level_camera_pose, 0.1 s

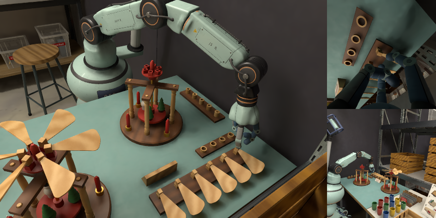R 282 556 541, 8 99 -13, 54 -16 -83, 30, tips 0 27 99, 18 10 147, -18 10 147. Base. Camera 1432, 2 62 78, 100 -4 0
R570639385508599487554484417030t500500500i500500500m500500500 B500500500

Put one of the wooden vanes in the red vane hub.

R570641386509599487553484417030t500500501
